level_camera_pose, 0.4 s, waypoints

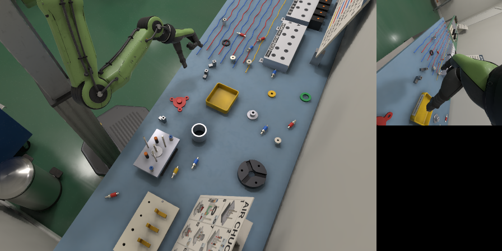R -24 776 733, 45 85 -28, 53 0 85, 72, tips 15 -12 123, 16 106 124, 6 44 74, -10 40 66. Base. Camera 933, -5 88 48, 100 5 0
R494694433545585472553500585072t500500500i500500500m500500500r500500500 B500500500

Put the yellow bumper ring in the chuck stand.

R508700431542584467561501579045t500520496i500482498
